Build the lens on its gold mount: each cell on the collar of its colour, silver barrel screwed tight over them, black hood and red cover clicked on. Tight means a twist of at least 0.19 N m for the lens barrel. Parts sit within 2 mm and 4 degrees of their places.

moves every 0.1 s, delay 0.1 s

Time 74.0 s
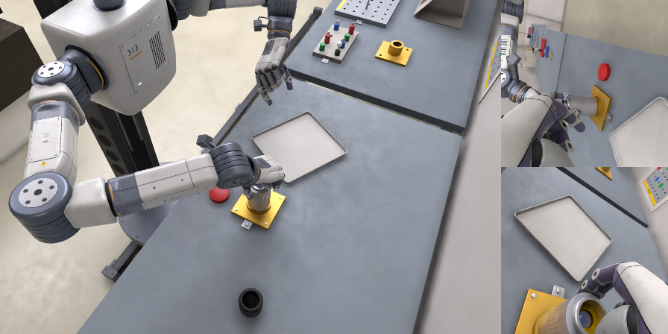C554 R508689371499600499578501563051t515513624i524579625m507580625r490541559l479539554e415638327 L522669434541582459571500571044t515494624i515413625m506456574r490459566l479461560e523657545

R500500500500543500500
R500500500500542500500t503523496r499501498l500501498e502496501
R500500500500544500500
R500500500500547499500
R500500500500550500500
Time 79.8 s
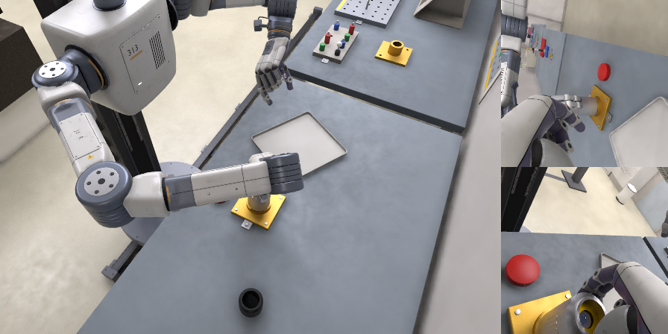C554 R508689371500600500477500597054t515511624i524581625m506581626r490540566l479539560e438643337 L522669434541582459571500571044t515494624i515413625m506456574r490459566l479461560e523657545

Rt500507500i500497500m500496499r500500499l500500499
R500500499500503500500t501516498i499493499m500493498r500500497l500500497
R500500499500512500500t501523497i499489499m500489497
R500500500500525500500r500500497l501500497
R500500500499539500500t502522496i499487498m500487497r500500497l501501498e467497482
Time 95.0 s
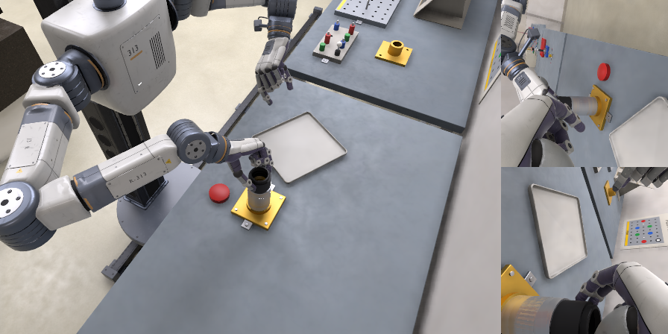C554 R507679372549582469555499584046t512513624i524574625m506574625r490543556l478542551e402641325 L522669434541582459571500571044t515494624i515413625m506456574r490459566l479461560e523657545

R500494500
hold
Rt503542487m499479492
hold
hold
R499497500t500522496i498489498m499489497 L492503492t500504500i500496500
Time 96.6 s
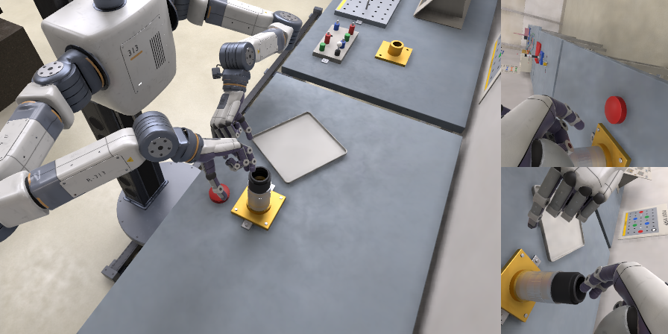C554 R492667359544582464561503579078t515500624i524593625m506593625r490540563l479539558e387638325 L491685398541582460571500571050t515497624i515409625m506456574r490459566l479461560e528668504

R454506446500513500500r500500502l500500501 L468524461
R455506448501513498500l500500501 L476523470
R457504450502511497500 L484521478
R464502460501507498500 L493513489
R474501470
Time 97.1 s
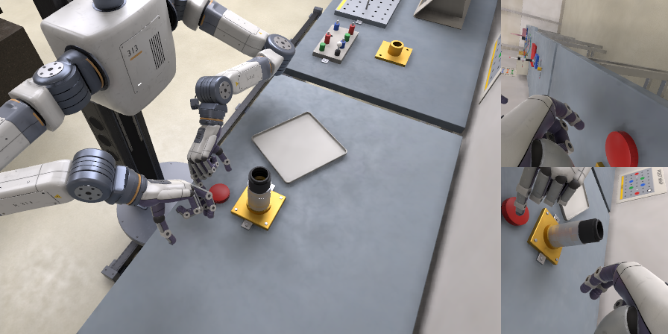C554 R469669333538582457575500566076t515501624i523592625m506592625r490540566l478539559e357642333 L478696383541582460571500571050t515497624i515409625m506456574r490459566l479461560e522675484

R486501483
hold
hold
R500500500
hold
L501503499
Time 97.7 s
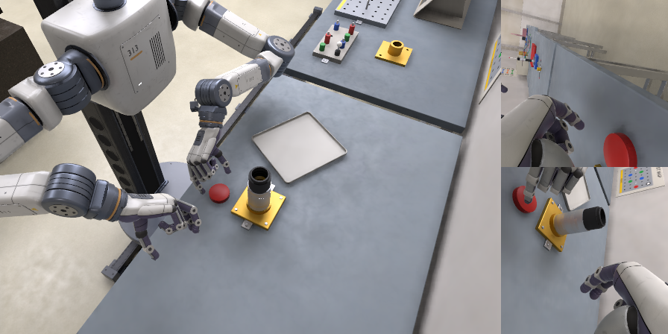C554 R463669327537582456576500565076t515501624i523592625m506592625r490540566l478539560e349643336 L478697382541582460571500571050t515497624i515409625m506456574r490459566l479461560e521676483

L503509497
L504516495
L504522495501501501500
L503524497
L502520499
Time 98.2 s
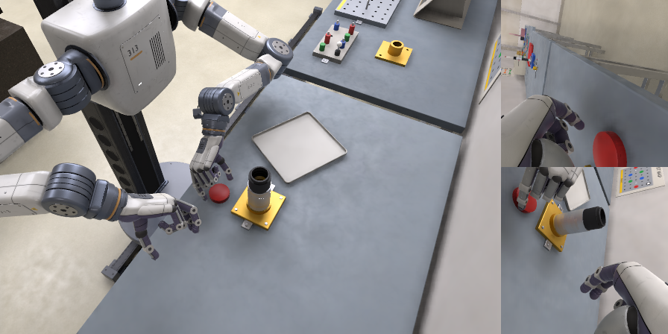C554 R463669327537582456576500565076t515501624i523592625m506592625r490540566l478539560e349643336 L480704381540583460571500570050t515497624i515409625m506456574r490459566l479461560e520679484

L500514500
hold
hold
hold
Lt500494500i500504500
hold
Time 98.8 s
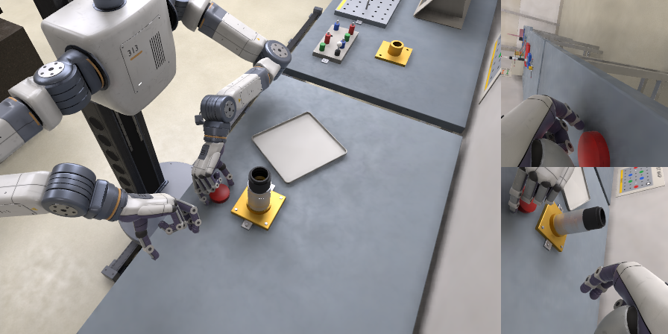C554 R463669327537582456576500565076t515501624i523592625m506592625r490540566l478539560e349643336 L480708380540583460571500570050t515497624i515409625m506456574r490459566l479461560e519682485

Lt500494500i500504500
Lt500495500i500504500
Lt500495500i500504500
Lt500496500i500504500
Lt500497500i500505500
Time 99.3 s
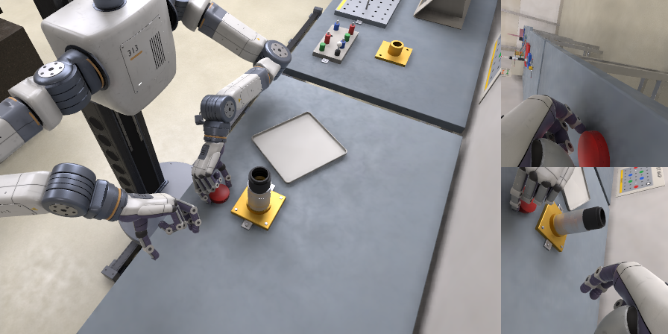C554 R463669327537582456576500565076t515501624i523592625m506592625r490540566l478539560e349643336 L480708380540583460571500570037t515488624i515416625m506456574r490459566l479461560e519682485

Lt500497500i500505500
Lt500497500i500505500
Lt501486499i501513499m500500499r500500499l500500499
Lt502471494i503528494m500500497r500500497l500500497
Lt504459488i505539488
L500498500m500500497r500500497l501500497
L501487499t504458486i505541485m500500497r500500497l501500498
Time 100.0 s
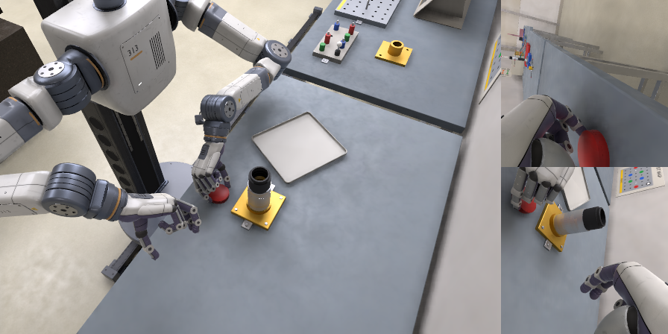C554 R463669327537582456576500565076t515501624i523592625m506592625r490540566l478539560e349643336 L480708380540583460571500570031t515484624i516421626m506456572r490460563l479461557e519682485

L501474498m500500497l501500498
L504459496m500500497r500500497l500500498e509474490
L506449494e510467488
L512444493i507541486m500500497r500499497l500500498
L516445492499500500500
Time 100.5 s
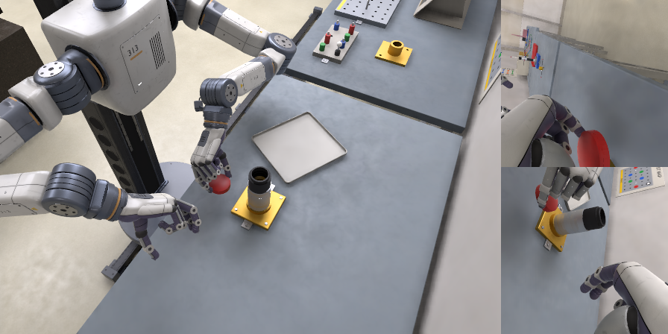C554 R463669327537582456576500565076t515501624i523592625m506592625r490540566l478539560e349643336 L482691379540583460571500570031t515484625i513421625m506456567r491460559l479460554e522673481

L523448491497502499500m500500497r499499498l500499498
L529453491496504499500
L539461489499506500500
L545472489503507501500t505459486m500499498r500499499l500499499
L542488490503506501500
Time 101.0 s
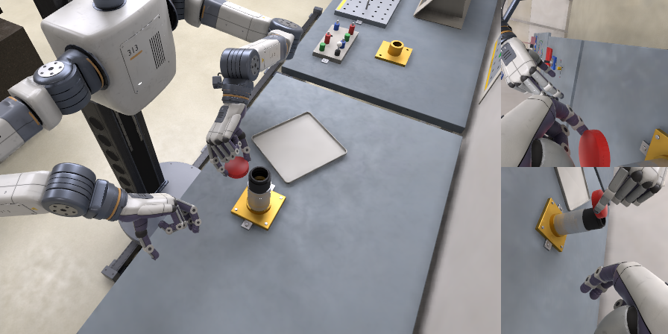C554 R463669327537582456576500565076t515501624i523592625m506592625r490540566l478539560e349643336 L496668374537581455575501566031t514484624i518421626m506456564r490459557l479459552e526659480

L532503493502503500500
L517508497
L507504499t507459486r500499499
hold
hold
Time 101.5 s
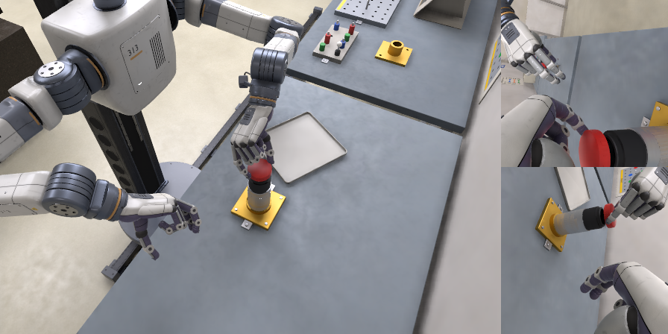C554 R463669327537582456576500565076t515501624i523592625m506592625r490540566l478539560e349643336 L507668371535583456578500562031t515484624i518421626m506455562r490457556l478459551e526656479

hold
L501503500
L501506501
L501507501
L500507501
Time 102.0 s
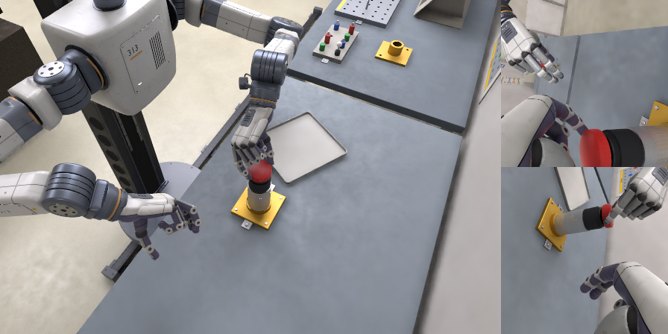C554 R463669327537582456576500565076t515501624i523592625m506592625r490540566l478539560e349643336 L507669372535583456578500563031t517484625i517421626m506455562r490457556l478459551e526657480

L500506500
L500506500
L500505500
L500505500
L500503500
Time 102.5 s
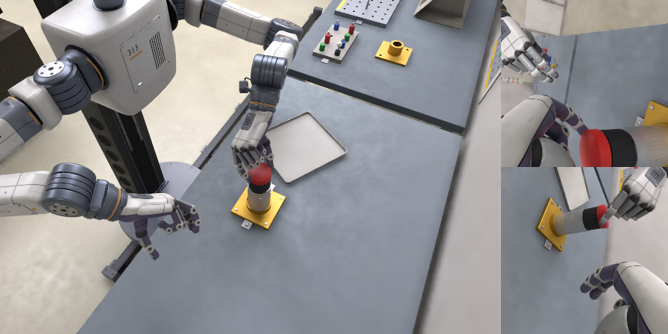C554 R463669327537582456576500565076t515501624i523592625m506592625r490540566l478539560e349643336 L507672372535583456578500563031t517484625i517421626m506455562r490457556l478459551e526659480

hold
hold
L500505500
L500508500
L500510500
L501512500
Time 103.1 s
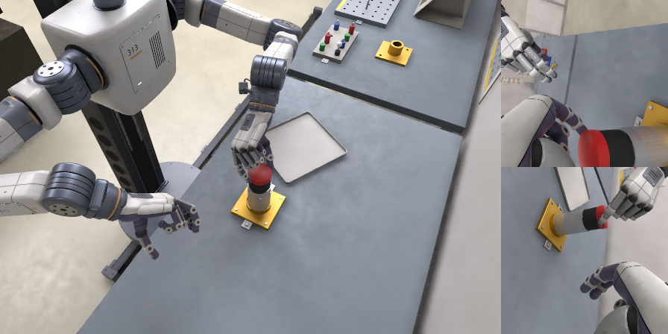C554 R463669327537582456576500565076t515501624i523592625m506592625r490540566l478539560e349643336 L507673372536582456578500563031t515484624i517421625m506455562r490457556l478459551e526660481

L501513499
L501514499t508458486i504541486
L501514499
L502514499t506458486
hold
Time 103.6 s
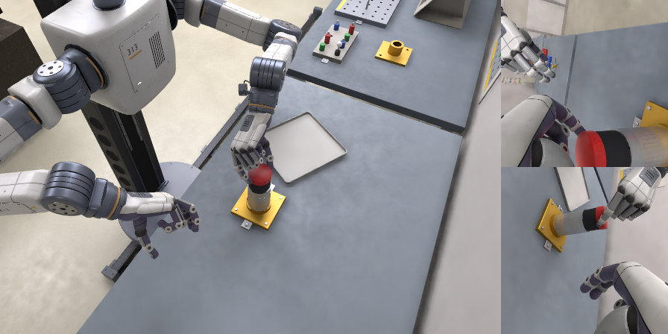C554 R463669327537582456576500565076t515501624i523592625m506592625r490540566l478539560e349643336 L507674372536582455578500563031t512485624i513421625m506455562r490457556l478459551e526661481

L502512498502500501500
L502508498
L502503498
L502499498
L502496498
L501494498
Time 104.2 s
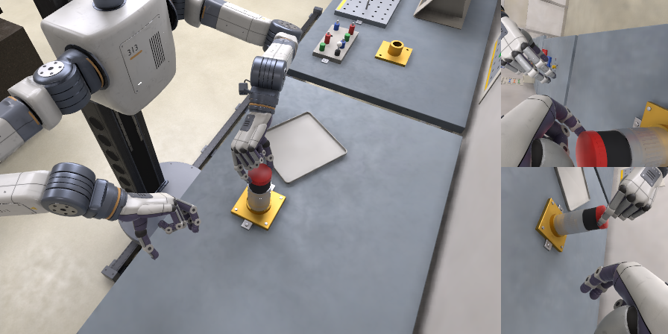C554 R463669327537582456576500565076t515501624i523592625m506592625r490540566l478539560e349643336 L507674372535582456578500562031t513485624i514421625m506455562r490457556l478459551e526661481

L501494499
L501495499t503458486
hold
hold
L500498500t500468492i503532492
L500500500t500489499i501511499
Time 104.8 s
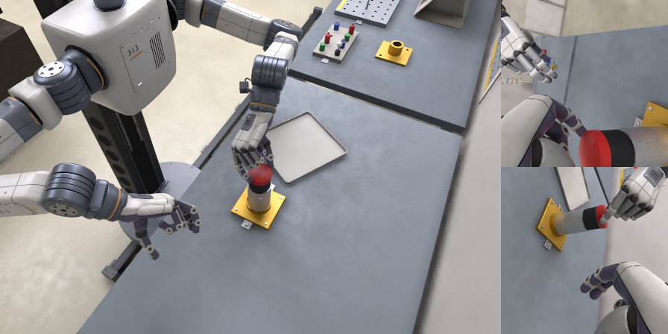C554 R463669327537582456576500565076t515501624i523592625m506592625r490540566l478539560e349643336 L507673372535583457578500562031t516485624i515421625m506455562r490457556l478459551e526659480

Lt500501500i500499500
L501499501t500503500i500497500
L500491506t500504500i500495500
L500482514t500517499i500484500m500501505r500502504l500500503
L501476529t500517499i500480499m500501506r500501503l500501503
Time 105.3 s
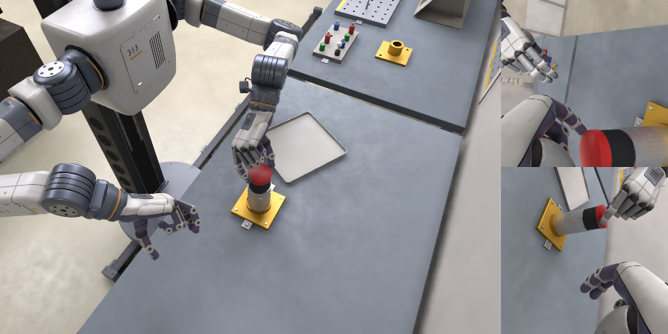C554 R463669327537582456576500565076t515501624i523592625m506592625r490540566l478539560e349643336 L507672372535583456578500562037t515488625i515417625m506455562r490457556l478459551e526659481

L503475543t500511499i500490499m500499507r500502507l501502506
L507479555500499500500t500503500i500500499m500500506r500501504
L509483561i500503500m500500505l500500503e509496553
L509488564500499500500m500501504r500500502l500500502e506497560
L509491564500499500500t500499500l500500502
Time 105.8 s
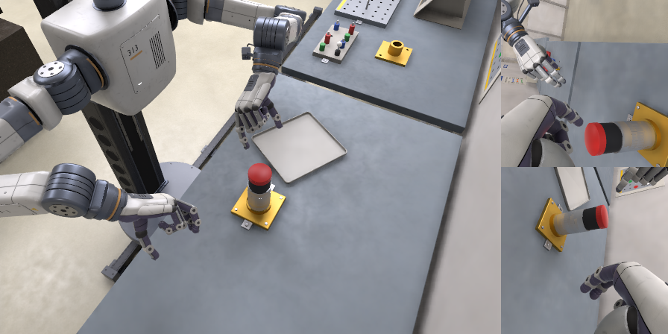C554 R463669327537582456576500565076t515501624i523592625m506592625r490540566l478539560e349643336 L509661394536582456578500563059t515504624i515403625m506456572r490460562l479461557e530656498

L509494562r500500502
L509497557i500501500r500500502
L508500546
L506502534
L503502519
